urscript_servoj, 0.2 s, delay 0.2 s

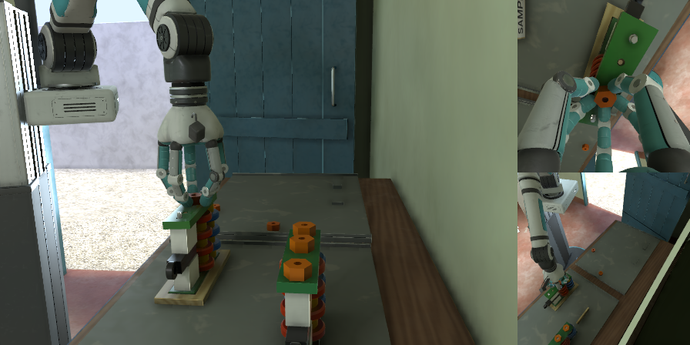R joints 67 46 85 0 49 168, 297 -565 151, 0 0 -100, -57 82 0, 25, tips 0 -24 147, 21 -6 146, 12 16 146, -10 15 145, -17 -6 145. Torso joints 771. Base. Camera 213 -1340 358, 24 95 -22, 97 -25 -3
servoj([1.1744, 0.7950, 1.4861, -0.0008, 0.8580, 2.9338])
rq_move(215)
set_thumb([0.000, -0.024, 0.147])
set_index([0.021, -0.006, 0.146])
set_middle([0.012, 0.016, 0.146])
set_ring([-0.010, 0.015, 0.145])
set_little([-0.017, -0.006, 0.145])
set_torso([0.771])
set_base([0.000, 0.000, 0.0000])

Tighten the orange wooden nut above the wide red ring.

servoj([1.1749, 0.7965, 1.4821, -0.0027, 0.8630, 2.9181])
rq_move(208)
set_thumb([0.000, -0.026, 0.147])
set_index([0.022, -0.007, 0.146])
set_middle([0.013, 0.017, 0.147])
set_ring([-0.011, 0.017, 0.145])
set_little([-0.018, -0.006, 0.146])
set_base([0.000, 0.000, -0.0004])
